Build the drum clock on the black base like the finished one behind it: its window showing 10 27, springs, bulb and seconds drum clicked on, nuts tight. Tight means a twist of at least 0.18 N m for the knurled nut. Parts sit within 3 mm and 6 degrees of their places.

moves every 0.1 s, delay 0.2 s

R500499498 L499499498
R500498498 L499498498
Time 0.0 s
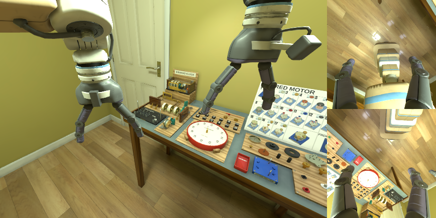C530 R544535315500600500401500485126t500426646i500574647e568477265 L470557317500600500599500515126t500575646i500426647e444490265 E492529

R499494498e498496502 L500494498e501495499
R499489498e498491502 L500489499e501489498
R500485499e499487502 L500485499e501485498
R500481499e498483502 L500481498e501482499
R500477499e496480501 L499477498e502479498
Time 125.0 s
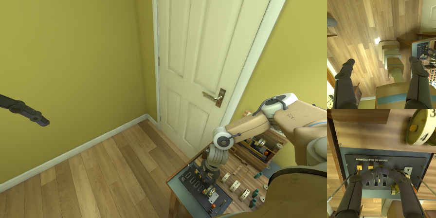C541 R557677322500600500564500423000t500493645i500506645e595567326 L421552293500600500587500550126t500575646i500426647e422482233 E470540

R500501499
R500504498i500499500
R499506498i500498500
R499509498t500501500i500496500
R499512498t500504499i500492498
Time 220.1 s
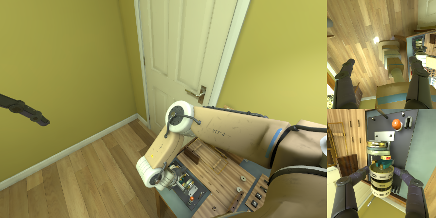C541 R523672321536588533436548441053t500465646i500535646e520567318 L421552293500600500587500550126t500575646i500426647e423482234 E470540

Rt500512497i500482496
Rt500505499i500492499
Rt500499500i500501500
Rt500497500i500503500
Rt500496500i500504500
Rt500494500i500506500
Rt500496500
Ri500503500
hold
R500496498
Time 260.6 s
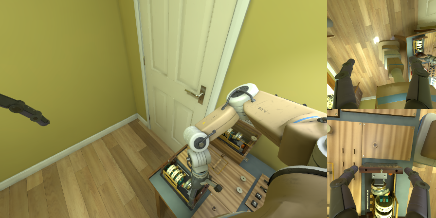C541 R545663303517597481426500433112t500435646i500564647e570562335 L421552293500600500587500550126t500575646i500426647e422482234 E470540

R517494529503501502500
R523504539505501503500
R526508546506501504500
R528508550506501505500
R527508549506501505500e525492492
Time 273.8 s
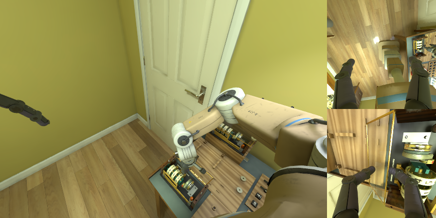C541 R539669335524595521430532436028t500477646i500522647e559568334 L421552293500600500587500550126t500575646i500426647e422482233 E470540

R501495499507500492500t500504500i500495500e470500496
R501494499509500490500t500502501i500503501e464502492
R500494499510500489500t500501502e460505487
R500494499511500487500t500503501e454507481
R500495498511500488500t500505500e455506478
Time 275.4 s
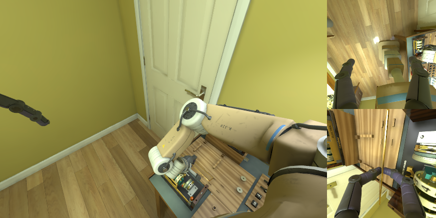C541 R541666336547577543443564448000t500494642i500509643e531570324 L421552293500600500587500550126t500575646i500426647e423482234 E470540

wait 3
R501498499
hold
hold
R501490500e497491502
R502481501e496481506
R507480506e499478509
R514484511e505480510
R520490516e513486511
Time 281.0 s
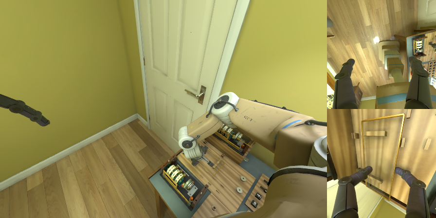C541 R558676352540585536437553444053t500469646i500539646e559571332 L421552293500600500587500550126t500575646i500426647e422482233 E470540

R494499493i500496501e499504498
R494498494i500496501e499504498
R496498496i500495500
Ri500495500
hold
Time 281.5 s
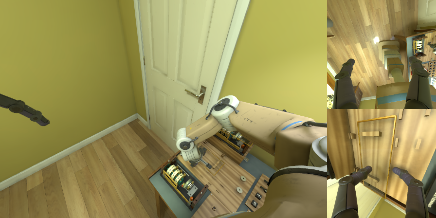C541 R556676350540585536437553444047t500469646i500533647e559573331 L421552293500600500587500550126t500575646i500426647e423482233 E470540

hold
R500496498
R500494498
R500492499
R500490499
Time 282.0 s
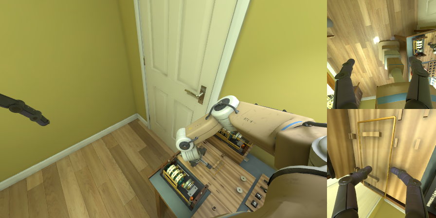C541 R556675350540585536437553444044t500469646i500530647e559573331 L421552293500600500587500550126t500575646i500426647e423482233 E470540

R500490499499500501500
R501490499t500495500i500505500
R502491499499500502500t500483500i500517500
R503493500498500503500t500472500i500529500
R503495501497500503500t500470499i500531499
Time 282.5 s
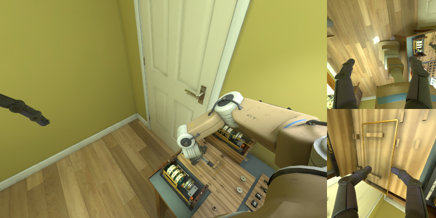C541 R556671350538586535436551443055t500463647i500535647e562569333 L421552293500600500587500550126t500575646i500426647e423482233 E470540

R505496501496500504500
R506496501495500505500t500491499
R506496501494500507500
R507496501493501508500
R509496501493501509500
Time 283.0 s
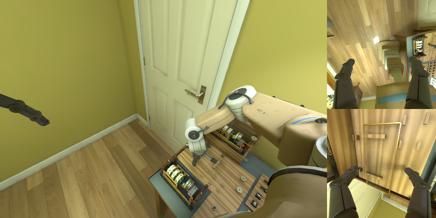C541 R558670351530591527432541439115t500434646i500565646e572564334 L421552293500600500587500550126t500575646i500426647e422482233 E470540

R510496502492501510500
R509496502492500510500
R509495503492500509500
R508495503493500509500
R507496502493501508500
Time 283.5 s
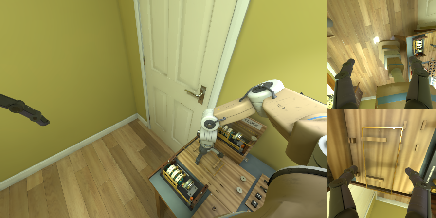C541 R563669352513598512426517435115t500434646i500566646e587559332 L421552293500600500587500550126t500575646i500426647e422482233 E470540

R507497501494501507500
R506497500495501506500
R505497500496500505500
R504497500497500503500
R503497500498500503500
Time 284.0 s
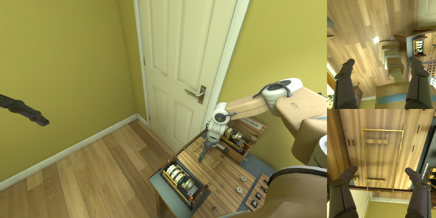C541 R566668353502600502424503435115t500434646i500566646e594557330 L421552293500600500587500550126t500575646i500426647e422482233 E470540

hold
hold
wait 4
R499498498
hold
hold
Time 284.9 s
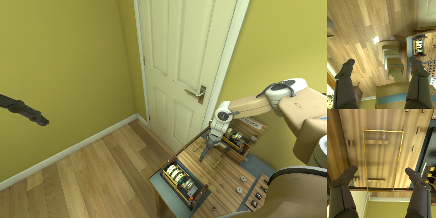C541 R566668353500600500424500435115t500434646i500566646e595556329 L421552293500600500587500550126t500575646i500426647e422482233 E470540

hold
R497505502
R494512505
R491517507499500499500
R491520508
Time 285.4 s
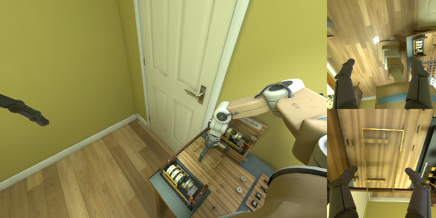C541 R565672355500600500424500435115t500434646i500566646e593558330 L421552293500600500587500550126t500575646i500426647e422482233 E470540

R494519506
R498514501
R500508498
hold
R500498499
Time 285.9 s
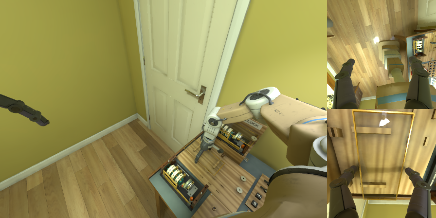C541 R563680357500600499424500435115t500434646i500566646e585566331 L421552293500600500587500550126t500575646i500426647e422482233 E470540

Rt500507500i500494500
Rt500508500
Ri500494500
Rt500502500i500494500
Rt500496500i500494500
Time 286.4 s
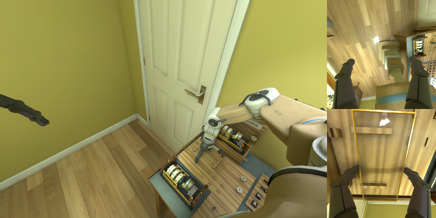C541 R563680357500600499424500435102t500441646i500559646e585566331 L421552293500600500587500550126t500575646i500426647e422482233 E470540

Rt500498501i500495501
Rt500505502i500491502
Rt500511502i500484502
Rt500512501i500483501
Rt500513501i500481500
hold
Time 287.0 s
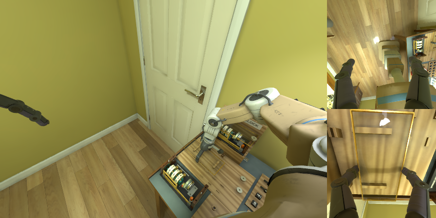C541 R563680357500600499424500435098t500440647i500555647e585566331 L421552293500600500587500550126t500575646i500426647e422482233 E470540

Ri500481500
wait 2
R500495498
R500491498
R500485499e503489502
R499482499e504487502
R499486499e501491502
hold
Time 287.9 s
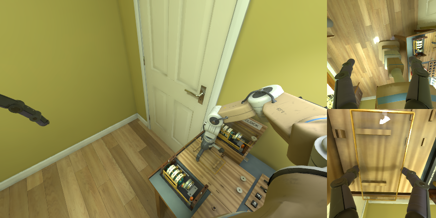C541 R563674357500600500424500435099t500440647i500555647e587562332 L421552293500600500587500550126t500575646i500426647e422482233 E470540

hold
hold
R498487497
R496476495
R494469493501499500500
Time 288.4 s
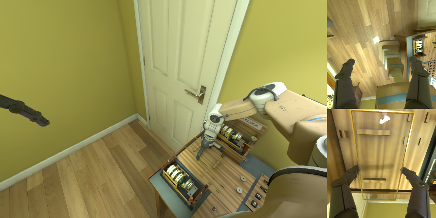C541 R563673357500600499424500435099t500440647i500555647e588560332 L421552293500600500587500550126t500575646i500426647e422482233 E470540

R492467490500498500500
R487470486
R482476481500499500500
R478484477
R476491474
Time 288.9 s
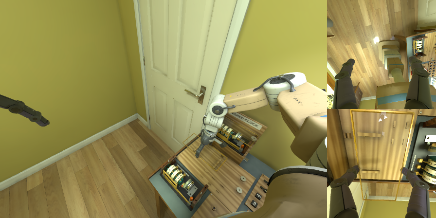C541 R557658351500600500425500433098t500440647i500555647e593552332 L421552293500600500587500550126t500575646i500426647e422482233 E470540

R475496473
R475498472e483504506
R476498473e481504506
R475498473e479505506
R475499473e477505506
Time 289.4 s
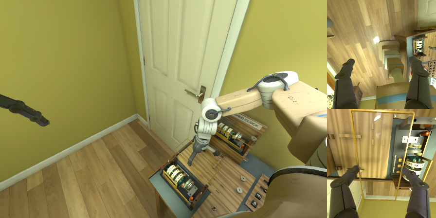C541 R543656336500600500426501433098t500440647i500555647e586553334 L421552293500600500587500550126t500575646i500426647e422482233 E470540

R476499473e476506505
R476498473e474507504
R476499474e473508503
R481503479e478508502
R488507486e484508500
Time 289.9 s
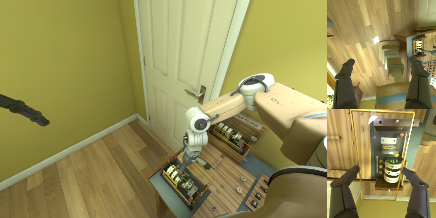C541 R531656324500600500426500433099t500440647i500555647e573557336 L421552293500600500587500550126t500575646i500426647e422482233 E470540

R494506492
hold
hold
hold
hold
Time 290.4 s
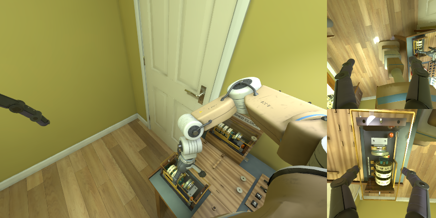C541 R528659320500600500426500433099t500440647i500555647e569559336 L421552293500600500587500550126t500575646i500426647e422482233 E470540

R500498499
R501498499500499500500
R501499499
R500502499
R500503499
R500502499
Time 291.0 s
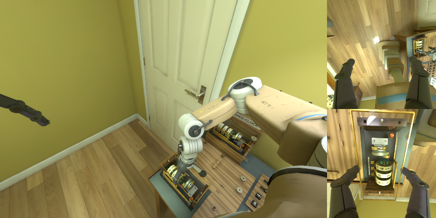C541 R528659320500600500426500433099t500440647i500555647e569559336 L421552293500600500587500550126t500575646i500426647e422482233 E470540

R500501499
hold
R499499498
R499500498
R500500499
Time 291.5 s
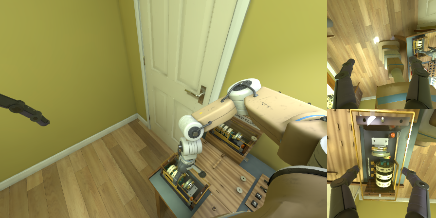C541 R528661320500600500426500433099t500440647i500555647e569560336 L421552293500600500587500550126t500575646i500426647e422482233 E470540

R500500499
R500500499
R500501498
R500503498
R500504499
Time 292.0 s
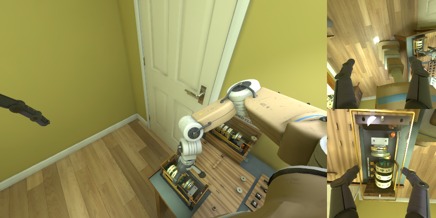C541 R528662320500600500426500433099t500440647i500555647e569561336 L421552293500600500587500550126t500575646i500426647e422482233 E470540

hold
hold
hold
Rt500506501i500491501
Rt500501500i500500501
Rt500498500i500502500
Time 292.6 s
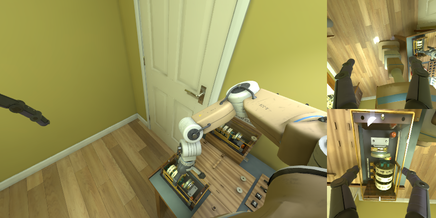C541 R528663321500600500426500433099t500440647i500555647e569562335 L421552293500600500587500550126t500575646i500426647e422482233 E470540

R500499498t500496500i500504500
Rt500494500i500506500
Rt500497500i500506500
Rt500500499i500504499
hold
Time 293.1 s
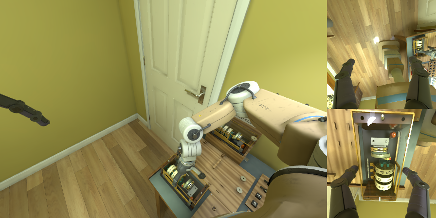C541 R528664320500600500426500433112t500434646i500563647e569562336 L421552293500600500587500550126t500575646i500426647e422482234 E470540

hold
hold
R500489499
R500480499
R500484499
hold
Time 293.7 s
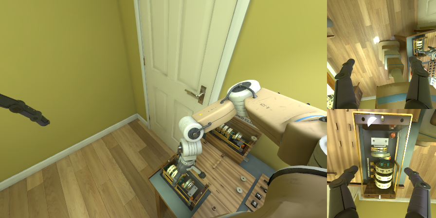C541 R528659320500600500426500433112t500435646i500564646e570560336 L421552293500600500587500550126t500575646i500426647e422482234 E470540

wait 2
Ri500501500
Rt500497501i500503501
Rt500494501i500507501
Rt500492500i500508500
Rt500494500i500506500
hold
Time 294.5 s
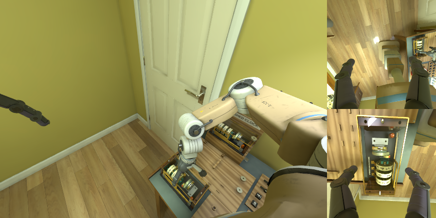C541 R528658320500600500426500433122t500431646i500569647e570559336 L421552293500600500587500550126t500575646i500426647e422482234 E470540

hold
hold
hold
R500495498
R500490498500499500500
R501486499500498500500
